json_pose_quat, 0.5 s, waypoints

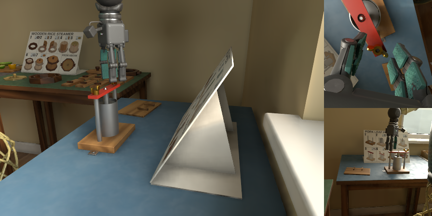R 555 86 188, 0 0 -100, -59 81 0, 50. Base. Camera 739 -646 329, -5 95 -32, 100 5 0
{"arm": {"position": [0.555, 0.086, 0.188], "rotation": [0.001, 0.309, -0.951, 0.000], "gripper": 0.050}, "base": [0.000, 0.000, 0.000]}

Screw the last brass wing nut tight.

{"arm": {"rotation": [-0.003, 0.734, -0.679, -0.001]}}
